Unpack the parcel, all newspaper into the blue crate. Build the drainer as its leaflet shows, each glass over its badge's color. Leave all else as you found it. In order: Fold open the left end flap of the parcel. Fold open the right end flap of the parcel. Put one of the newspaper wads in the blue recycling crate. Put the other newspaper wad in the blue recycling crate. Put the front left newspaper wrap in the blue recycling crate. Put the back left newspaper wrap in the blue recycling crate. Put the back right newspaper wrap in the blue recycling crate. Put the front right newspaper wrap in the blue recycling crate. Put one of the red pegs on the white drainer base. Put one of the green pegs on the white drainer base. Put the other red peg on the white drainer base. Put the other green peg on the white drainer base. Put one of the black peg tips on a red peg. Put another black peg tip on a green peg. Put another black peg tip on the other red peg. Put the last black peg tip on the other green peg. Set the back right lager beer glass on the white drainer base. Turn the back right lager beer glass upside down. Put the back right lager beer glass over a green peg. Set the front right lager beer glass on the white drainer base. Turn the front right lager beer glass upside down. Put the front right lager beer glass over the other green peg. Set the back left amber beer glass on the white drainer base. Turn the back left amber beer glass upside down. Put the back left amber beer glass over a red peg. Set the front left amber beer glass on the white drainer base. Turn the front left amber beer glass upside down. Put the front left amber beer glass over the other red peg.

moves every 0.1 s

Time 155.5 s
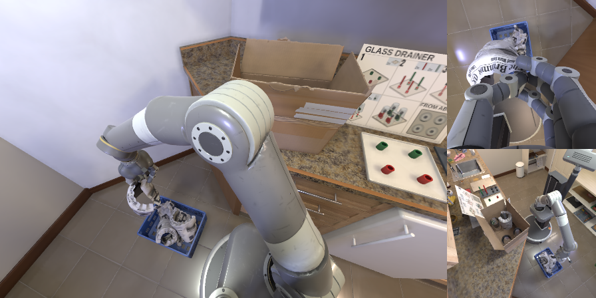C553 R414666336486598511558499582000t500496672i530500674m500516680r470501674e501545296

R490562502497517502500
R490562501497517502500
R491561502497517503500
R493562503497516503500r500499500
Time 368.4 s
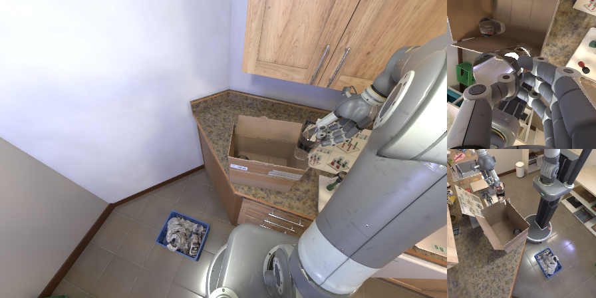C553 R595619354471596502596529497000t500490676i530502675m500512679r470502675e553525280

R543500469499481500500
R543500469499482500500
R542500470499482500500i500497499m500483493r500497499
R539503472499482500500
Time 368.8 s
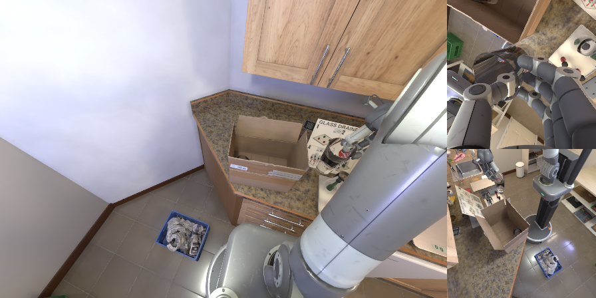C553 R614619340472596493593529524000t500490676i530502675m500512678r470502675e559527284

R535509474499483500500
R527519480500488500500
R518529487500494500500
R508540493e507509519
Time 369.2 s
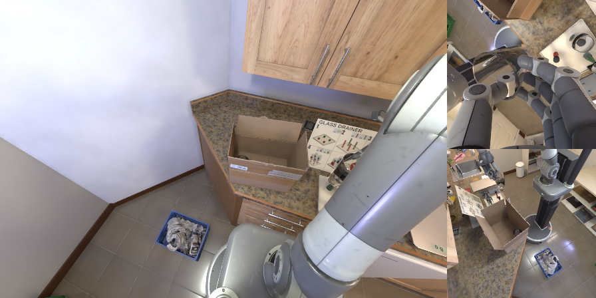C553 R625630332472596489588530537000t500490676i530502675m500512678r470501675e564530289

R502548498
R500551501
R500551500500500500500
R500551499
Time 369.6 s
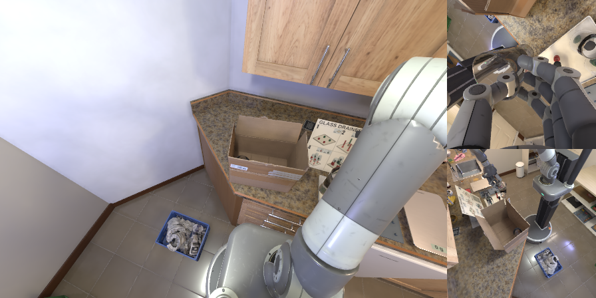C553 R625653332472595488588531537000t500490676i530502675m500512678r470501675e568536299

R500552500
R499552501
R499551500
R500551500
